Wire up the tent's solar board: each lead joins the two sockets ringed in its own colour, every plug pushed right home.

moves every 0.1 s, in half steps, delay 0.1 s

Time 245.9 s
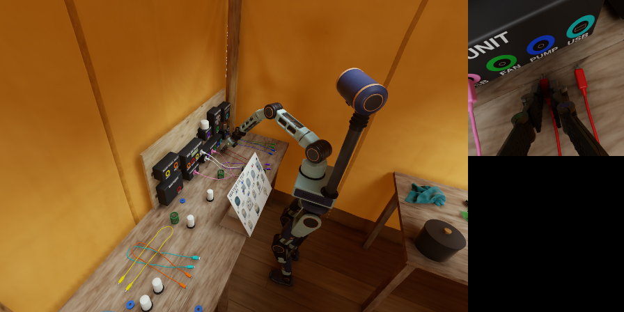C538 R490788637455584530556500583012e567666577

R501450498
R507420494
R513402488
R522390480500498500500
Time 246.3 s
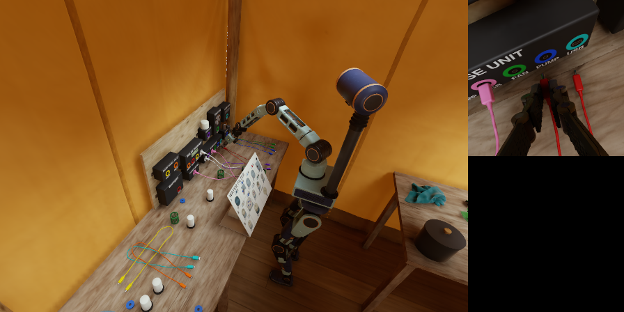C538 R491776636454584531556500583012e569658575

R529386472
R533386469498496499500
R533386469
R532384471500496500500
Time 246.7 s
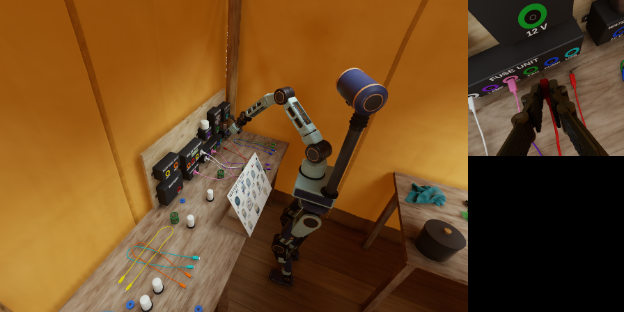C538 R497751630454583530554500584012e577637567

R532382476
R533382485500496500500
R531382492499496502500
R530380500505496508500
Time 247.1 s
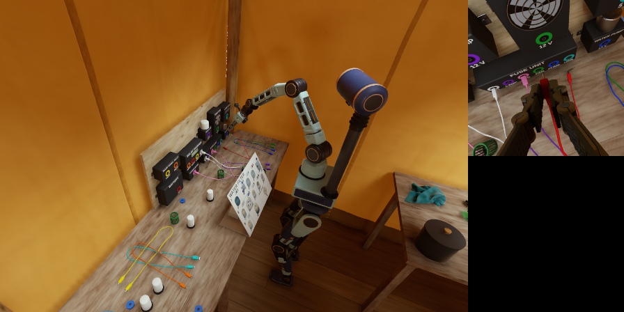C538 R504726626452583529552500586012e588620555

R528378506509496516500
R527378512511496521500
R527380520511494521500
R524382526511494521500e555476471
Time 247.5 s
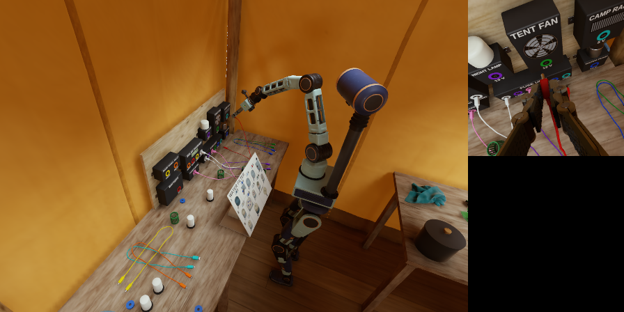C538 R510699627442574533549500587012e603610547

R524382528511496521500
R522382527511496521500
R523380530511496521500
R523382530511496523500
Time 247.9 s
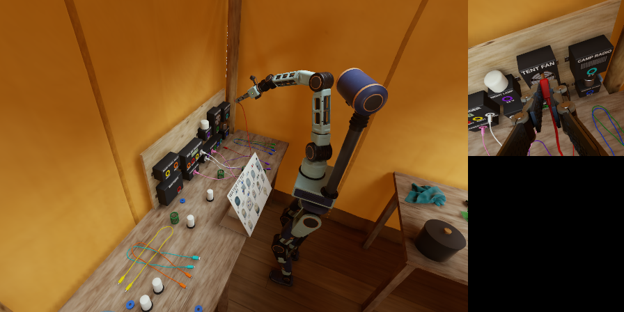C538 R516673633430561537546500589012e613605540

R524384528511496523500
R524382528511496521500
R523380530511496521500
R523382530511496523500
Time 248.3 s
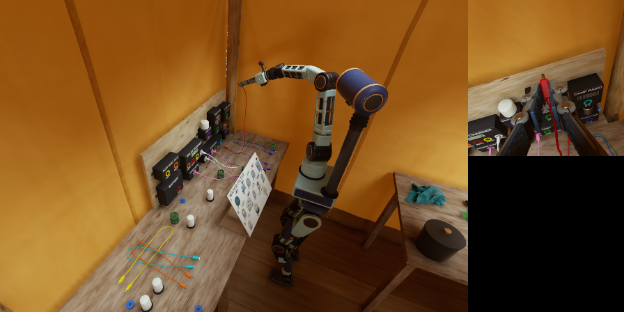C538 R521647639420546539544500590012e618603536

R525382531511496523500
R526382529511498523500
R524384528511498523500
R522390527511498521500
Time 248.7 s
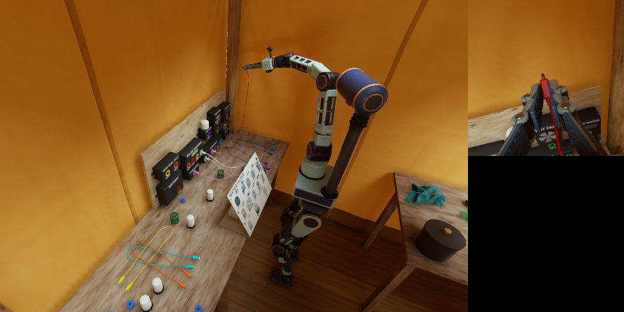C538 R526621645413529540541500591012e621603537

R521402525510498519500
R516422519507498515500
R512444513504500512500
R505470508502500507500
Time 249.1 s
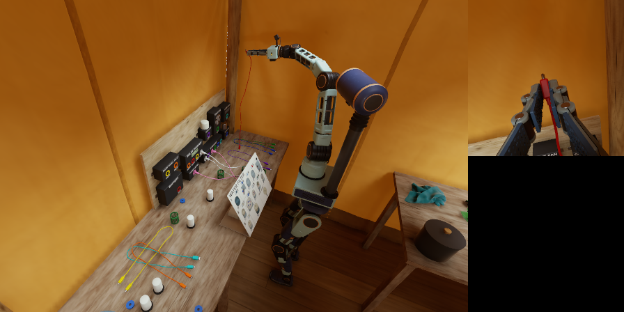C538 R530602650409516539540499592012e622605541

R501490503
hold
hold
hold
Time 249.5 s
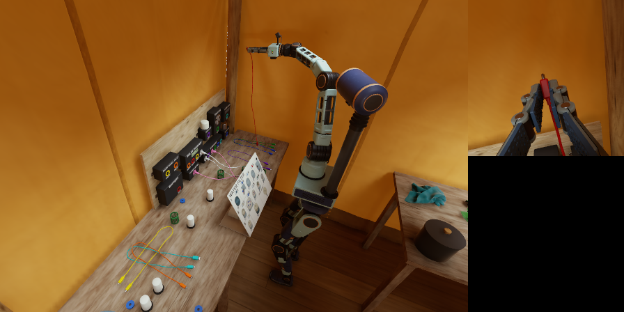C538 R531599651409514539540500592012e622605542

hold
hold
hold
hold
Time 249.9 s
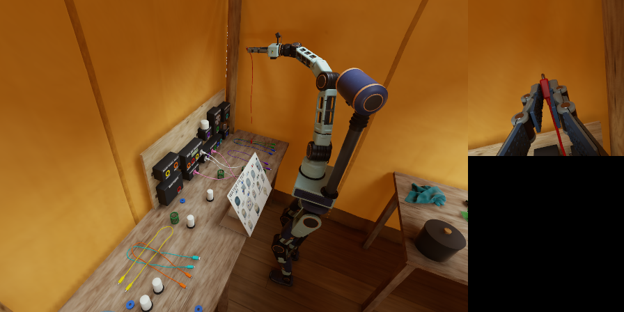C538 R531599651409514539540500592012e622605541

hold
hold
hold
hold
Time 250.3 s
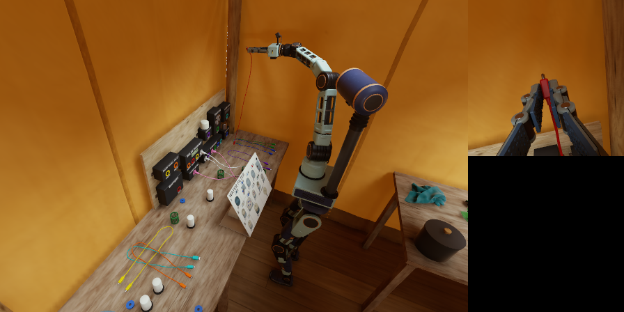C538 R531599651409514539540500592012e622605541

hold
hold
hold
hold
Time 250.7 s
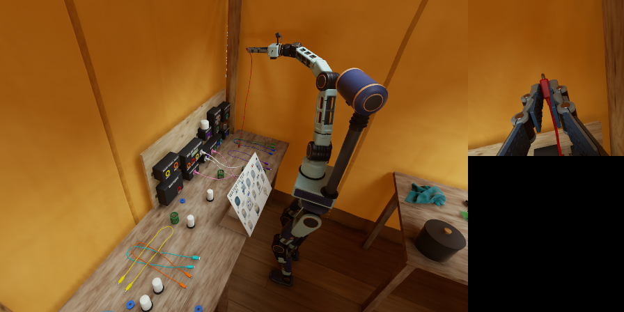C538 R531599651409514539540500592012e622605541

hold
B500501500
B498505500
B496511500
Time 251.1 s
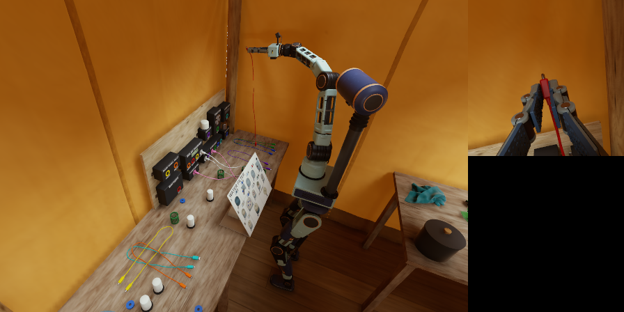C538 R531600651409514539540500592012e622605541

B493517500
B491522500
B489527501
B488531501
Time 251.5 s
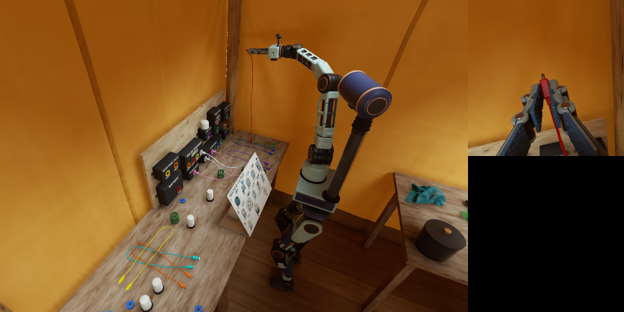C538 R531599642409514539540500592012e622605534

B487534500
B487535500
B487535500
B487533501
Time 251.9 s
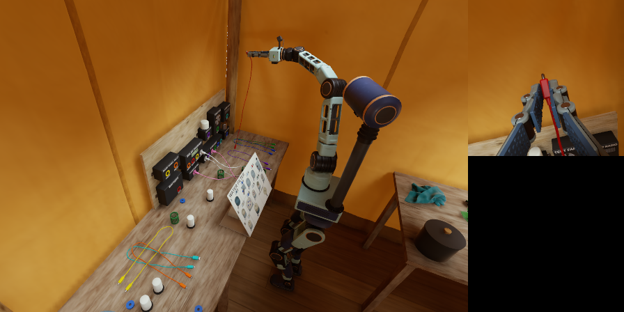C538 R530599626409514539540500592012e622605519

B488531501
B489528500
B491524500
B493519500
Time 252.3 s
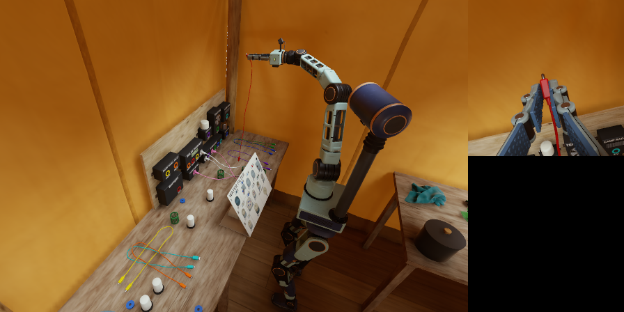C538 R529599611409514539540500592012e621605504

B495513500
hold
hold
hold
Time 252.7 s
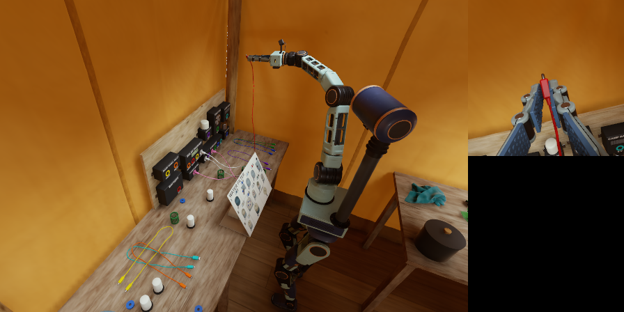C538 R529599606409514539540500592012e621605497

hold
hold
hold
hold
